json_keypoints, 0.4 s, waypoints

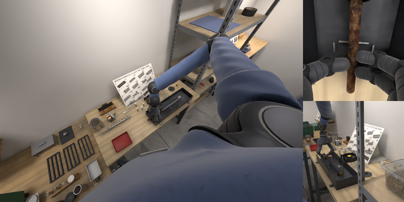R 499 -223 871, -1 1 -100, -97 -23 0, 9, tips 0 -18 159, 15 13 160, -15 13 160. Base. Head -24 55. Camera 123 -37 1726, 52 -23 -82, -41 -91 0
{"arm": {"points": [499.2, -224.4, 990.8, 512.4, -219.5, 870.8, 484.6, -226.2, 870.8], "thumb": [0.0, -17.8, 158.7], "index": [15.2, 13.2, 160.5], "middle": [-15.2, 13.3, 160.1]}, "base": [0.0, 0.0, 0.000], "head": [-0.417, 0.957]}

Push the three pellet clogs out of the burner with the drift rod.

{"arm": {"points": [502.5, -239.3, 991.3, 512.6, -238.5, 871.4, 493.1, -243.2, 871.3], "thumb": [0.0, -5.9, 151.9], "index": [15.2, 2.6, 154.9], "middle": [-15.2, 2.8, 154.4]}}
